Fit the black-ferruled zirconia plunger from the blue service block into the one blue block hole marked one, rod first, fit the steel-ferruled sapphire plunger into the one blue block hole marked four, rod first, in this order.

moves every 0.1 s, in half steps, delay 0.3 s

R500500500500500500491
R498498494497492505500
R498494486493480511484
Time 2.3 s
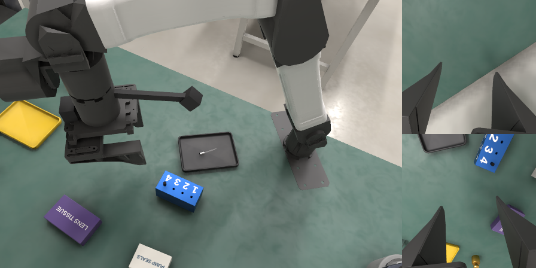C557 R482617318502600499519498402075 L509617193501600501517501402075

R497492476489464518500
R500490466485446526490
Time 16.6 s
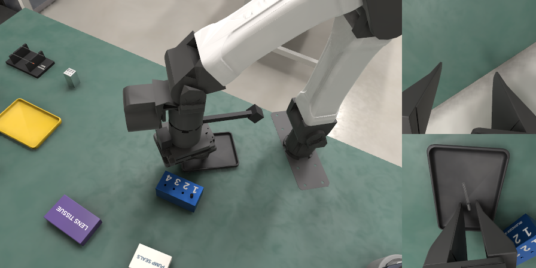C557 R510642329497600503542504409019 L509617193501600501517501402075

hold
hold
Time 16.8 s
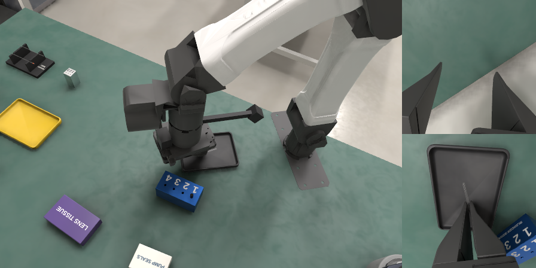C557 R511642329497600503542504409005 L509617193501600501517501402075

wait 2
R497486499501518502500
R496476499499536504500
R496474499500562506500
R495474504501584508500
R502482508502598506500
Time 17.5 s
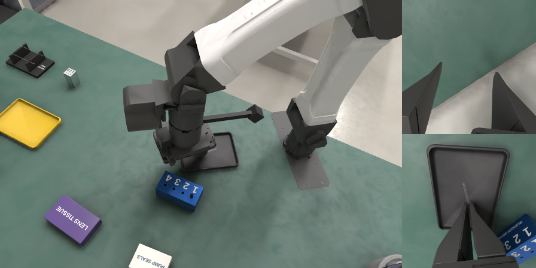C557 R511642329497600503541503409005 L509617193501600501517501402075

R512492511501602504500
R506500513501598504500
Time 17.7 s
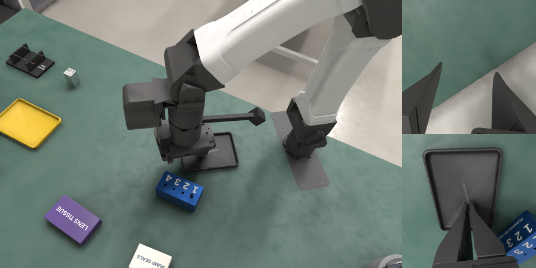C557 R511641329498600503531503405005 L509617193501600501517501402075

R502506512500588506500
R504514511501566502500
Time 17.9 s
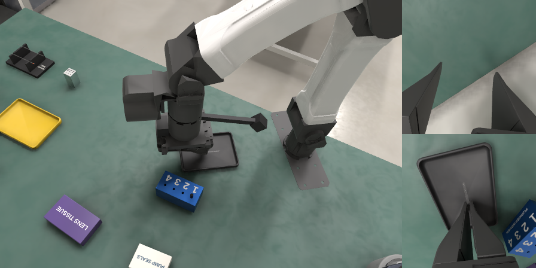C557 R511640329497600503511503401005 L509617193501600501517501402075

R507520510502546499500
R505518509504526499500
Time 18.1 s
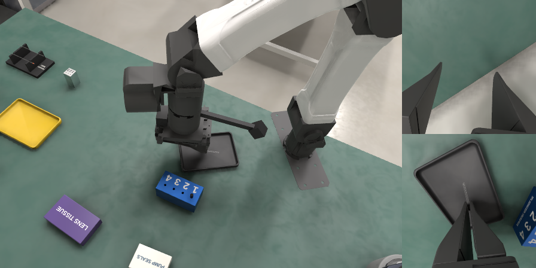C557 R511640330498600503485503401005 L509617193501600501517501402075

R504514507504514499515
R506512506503506497500
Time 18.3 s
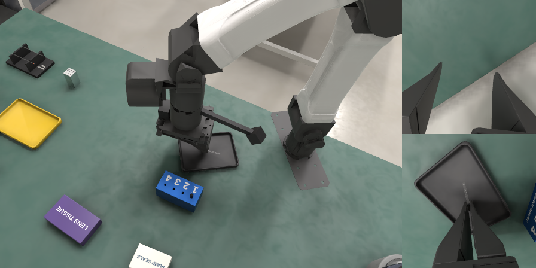C557 R512641331499600503474503403005 L509617193501600501517501402075

R508508504501504496500
R511496501497500490500
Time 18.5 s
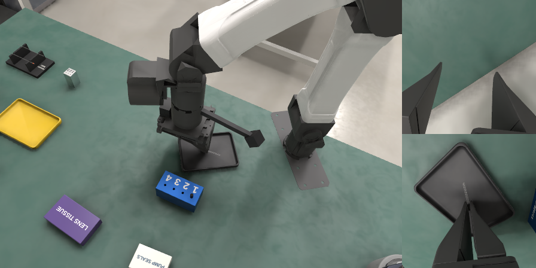C557 R512642331499600503469503405009 L509617193501600501517501402075

R513482496491496484500
R518472492486496469500
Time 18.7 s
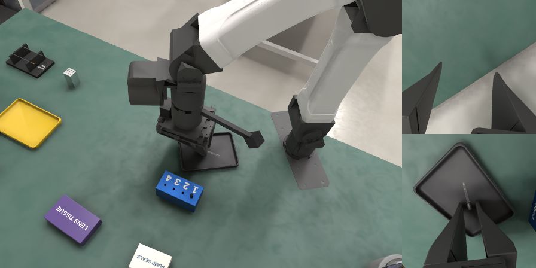C557 R512642331499600504468503405020 L509617193501600501517501402075

R518466490479494454500
R515466489472496440500
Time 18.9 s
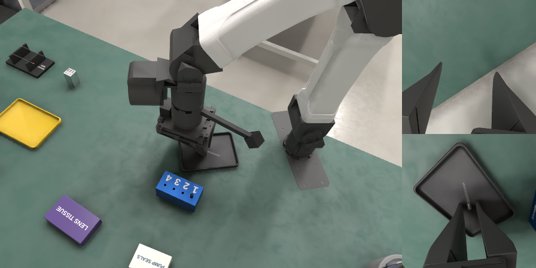C557 R512642331499600503468503405020 L509617193501600501517501402075

R518472492468496426500
R521478493466498419500
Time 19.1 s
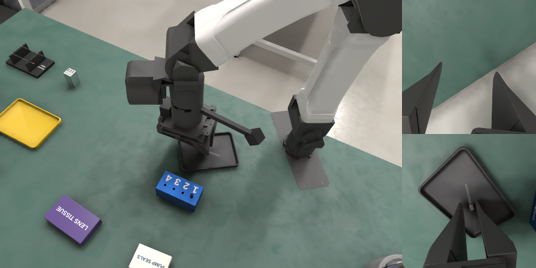C557 R513640331505600502469503405020 L509617193501600501517501402075

R518482496468500420500
R512488498475502435500
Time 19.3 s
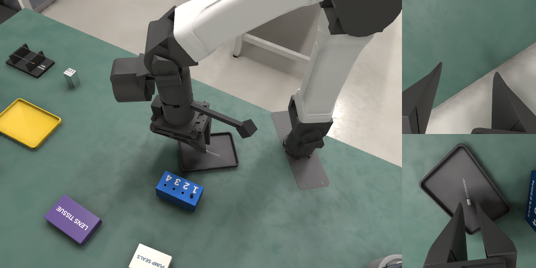C557 R512639331516599497470502405020 L509617193501600501517501402075

R508492499480502452500
R510492499
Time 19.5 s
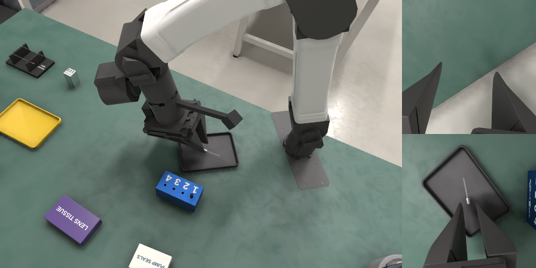C557 R512639331532594491470502405020 L509617193501600501517501402075

R508490498
hold
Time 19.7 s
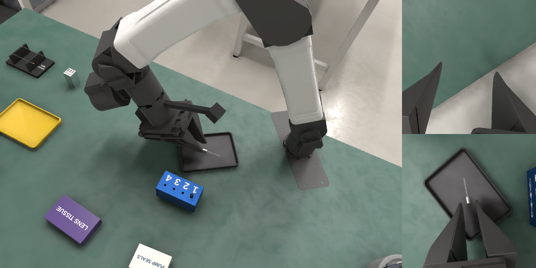C557 R511639331546588487470502405020 L509617193501600501517501402075

hold
R506508494494496494500
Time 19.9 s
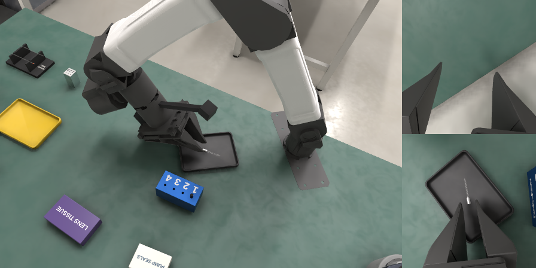C557 R512639331552584485470502405020 L509617193501600501517501402075

R512522490494494494500
R512530490
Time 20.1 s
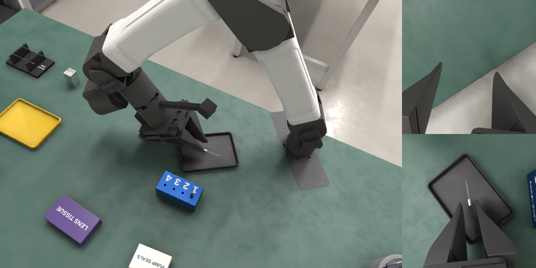C557 R512639331553583484470501405020 L509617193501600501517501402075

R512534490494494495500
R510532491
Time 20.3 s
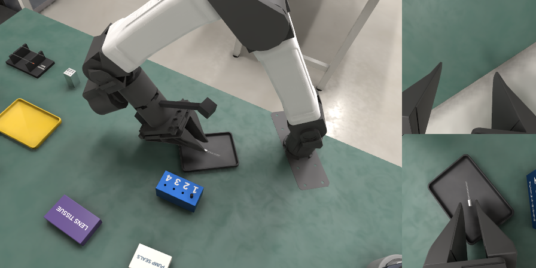C557 R513639331554583484470501404020 L509617193501600501517501402075

R506526492495496497500
R504520492
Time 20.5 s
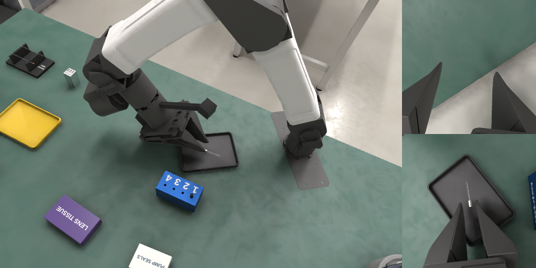C557 R513640331555582485471501404020 L509617193501600501517501402075

hold
hold
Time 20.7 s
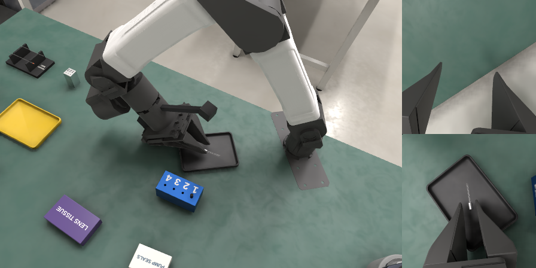C557 R514641331555582485472501404020 L509617193501600501517501402075

hold
R506512494495498497480
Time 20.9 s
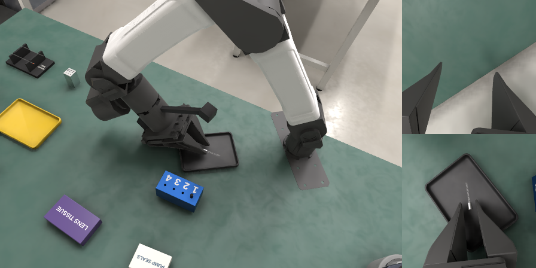C557 R514642331555582485472501404020 L509617193501600501517501402075

hold
hold
hold
